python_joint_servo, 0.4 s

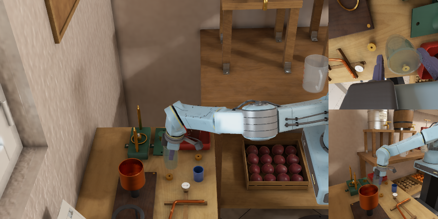R joints -37 73 -63 88 59 69 -67, 673 31 83, 17 1 -99, 3 -100 0, 67. Torso joints 582. Camera 544 1181 1224, 10 -78 -62, -100 -7 -6
arm.servo_j([-0.638, 1.272, -1.102, 1.532, 1.032, 1.198, -1.169])
arm.gripper.move(0.067)
torso.move(0.582)

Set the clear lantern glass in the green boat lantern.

arm.servo_j([-0.626, 1.289, -1.105, 1.515, 1.045, 1.202, -1.174])
